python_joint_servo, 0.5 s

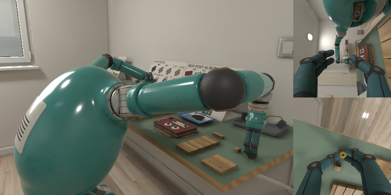R joints 112 116 -83 110 -75 82 0, 423 -476 28, 2 1 -100, -95 -32 -2, 8, tips 0 -13 145, 12 12 147, -12 12 147. L joints 129 81 -113 97 17 87 60, 413 131 174, -55 -83 3, 6 -8 -100, 39, tips 0 29 146, 12 -28 146, -12 -28 147. Torso joints 321. Base. Camera -255 -822 378, 55 80 -24, 83 -56 0
right.servo_j([1.950, 2.032, -1.443, 1.913, -1.308, 1.439, -0.005])
right.gripper.move(0.008)
right.move_thumb(0.000, -0.013, 0.145)
right.move_index(0.012, 0.012, 0.147)
right.move_middle(-0.012, 0.012, 0.147)
left.servo_j([2.259, 1.415, -1.966, 1.700, 0.305, 1.525, 1.055])
left.gripper.move(0.039)
left.move_thumb(0.000, 0.029, 0.146)
left.move_index(0.012, -0.028, 0.146)
left.move_middle(-0.012, -0.028, 0.147)
torso.move(0.321)
base.move(0.000, 0.000, 0.000)

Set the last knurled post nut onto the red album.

right.servo_j([1.970, 2.034, -1.401, 1.898, -1.287, 1.502, -0.132])
right.gripper.move(0.000)
right.move_thumb(0.000, -0.006, 0.142)
right.move_index(0.012, 0.005, 0.144)
right.move_middle(-0.012, 0.006, 0.144)
left.move_thumb(0.000, 0.029, 0.145)
